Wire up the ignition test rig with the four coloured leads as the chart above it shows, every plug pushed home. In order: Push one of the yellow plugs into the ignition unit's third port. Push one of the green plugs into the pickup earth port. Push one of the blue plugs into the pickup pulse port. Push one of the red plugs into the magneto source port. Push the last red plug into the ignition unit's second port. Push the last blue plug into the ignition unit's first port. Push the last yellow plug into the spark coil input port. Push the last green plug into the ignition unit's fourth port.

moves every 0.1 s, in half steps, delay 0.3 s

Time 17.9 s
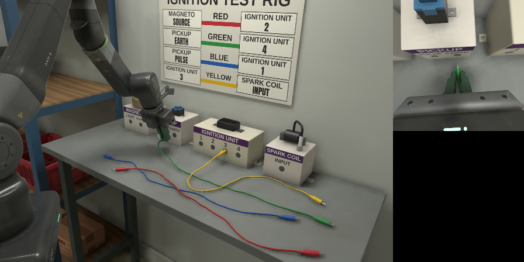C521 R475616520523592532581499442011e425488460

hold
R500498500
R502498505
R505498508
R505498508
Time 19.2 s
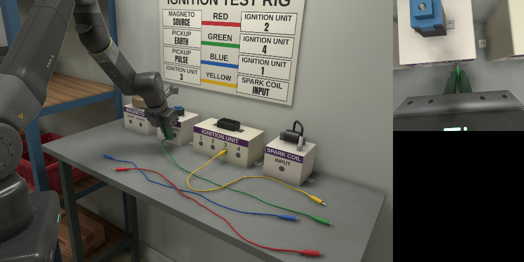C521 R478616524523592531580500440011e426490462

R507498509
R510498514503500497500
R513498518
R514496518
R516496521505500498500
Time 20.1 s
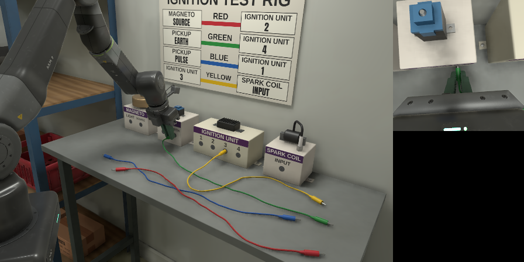C521 R478616525523593530580500440011e427491463

hold
hold
R520496527
R522496527
R520496527509500493500
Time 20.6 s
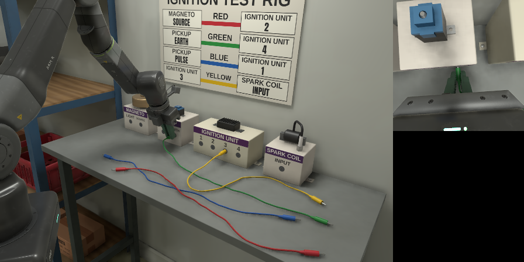C521 R479616526523593530580500440011e427491463

hold
hold
R519496524
hold
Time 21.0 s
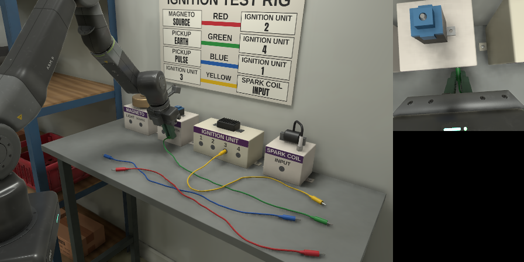C521 R479616526523593530580500440011e427492463

R516496521508500497500
R511496515
R509498510505500498500
R505498504
R502498501503500499500
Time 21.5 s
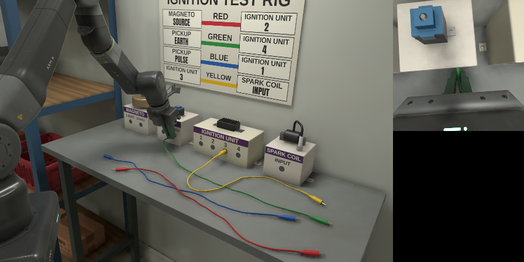C521 R479616526523592530580500440011e427492463

R499498497
R497498497
hold
hold
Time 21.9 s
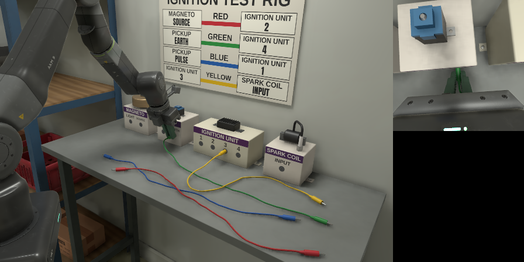C521 R479616526523592531580500440011e427491463

R498498495500500500514
hold
hold
hold
hold
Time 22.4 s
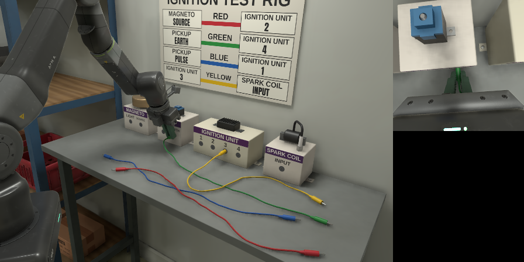C521 R479616526524592531580500440011e427491463

hold
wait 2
R497492497500496500500
R493484491500490500500
R480472484501480498500
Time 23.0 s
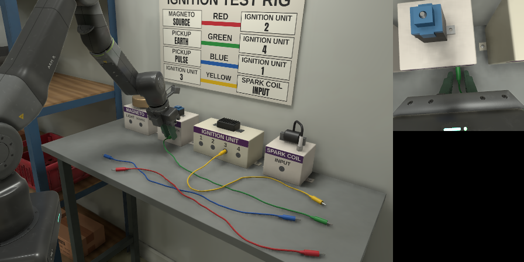C521 R479616526524592531580500440025e427491463

R466466476501468498500
R450468468500452500500
R435474463499442502500
R425482461500436500500
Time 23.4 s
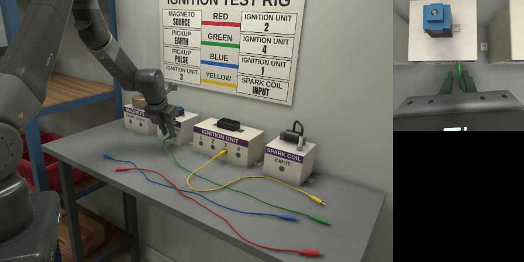C521 R476612524521592534586500449025e426488460

R417492460500432500500
R413498458500430500500
R413498458499430502500
R414502457499432502500
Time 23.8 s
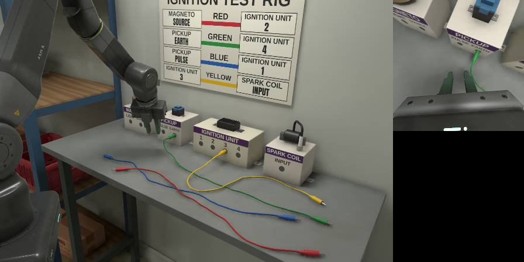C521 R462607516505592540599499490025e422480451

R415504459499432502500
R419512461500432500500
R424520463500434500500
R439526468499444502500
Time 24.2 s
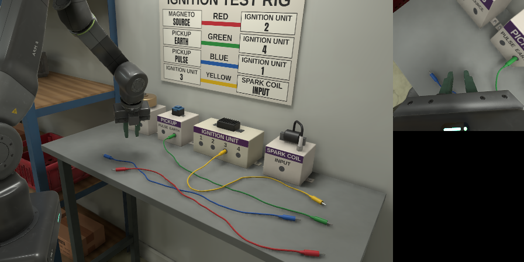C521 R444608507485592537592500539025e419476446

R454526476499456502500
R472522483500470500500
R485516490500482500500
hold
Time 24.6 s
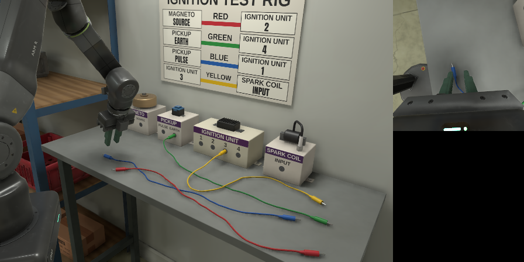C521 R429612501470592526566500575025e417477448

hold
hold
hold
hold
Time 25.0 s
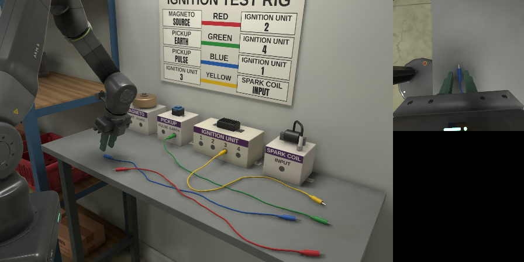C521 R426615499467592523557500582025e418479451

hold
R500500500
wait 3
R501510498
R501522498
R503532499
R503536497
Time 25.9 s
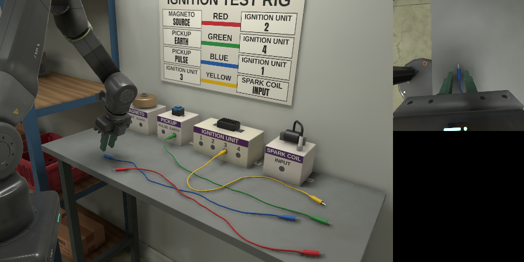C521 R426615499467592523557500582025e418479451

R501528498
R499518497
hold
hold
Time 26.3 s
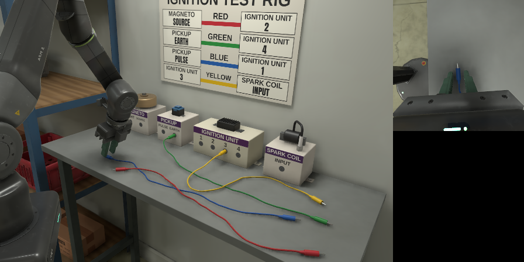C521 R427622499467592523557500582025e420483456

R499500497500500500476
hold
hold
hold
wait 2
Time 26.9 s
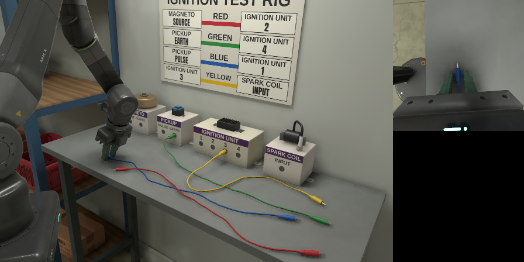C521 R427624499467592523557500582025e421484458

hold
hold
R500490500500504500500
R502480501500510500500
R507464505500522500500
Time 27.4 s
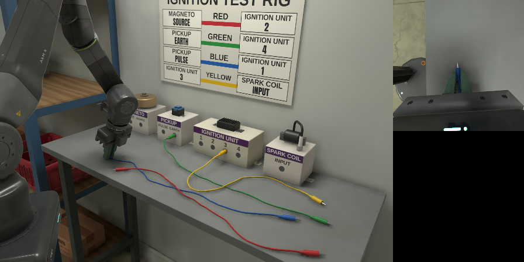C521 R427624499467592523557500582010e421484458

R515450510500536500500
R527444519500552500500
R541444528503564499500
R552456537501568498500
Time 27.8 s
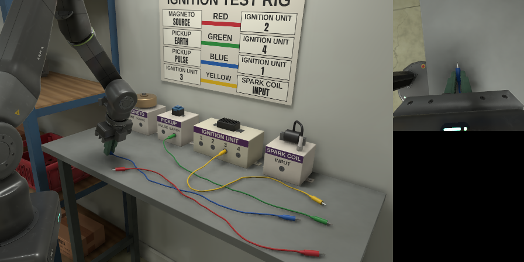C521 R428619500470592526567500575010e419482454

R563470543500570500500
R567486549500570500500
R569496550502570501500
R567506549503570499500
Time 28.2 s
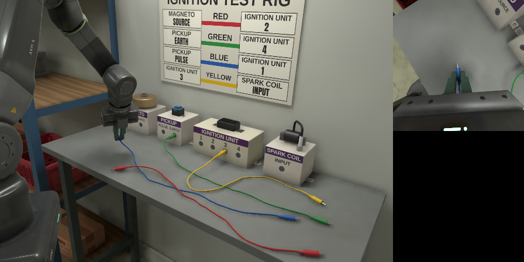C521 R437609507486592537593500537010e416475446

R563514548501568498500
R556520545500564500500
R548526542500560500500
R540528536501550498500
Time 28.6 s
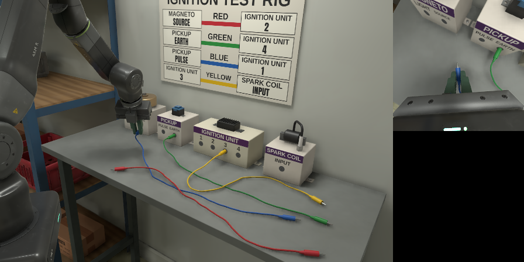C521 R452609518506592539599500486010e416478450

R528524528501538498500
R519514518503526499500
R512506509502516501500
hold
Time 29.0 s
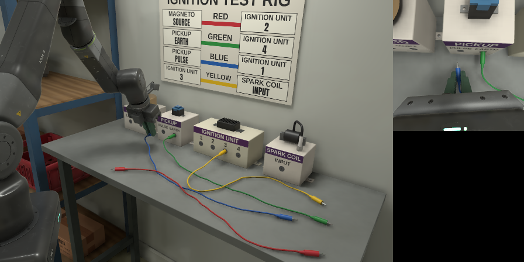C521 R462614527521592534586500448010e418486461

R501500498
hold
hold
R501498503
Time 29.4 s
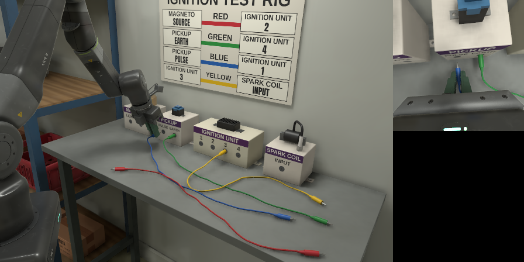C521 R464616529524592532580500440010e419489464

R502498505
R506498507
R508498507
R507498509
R507498509
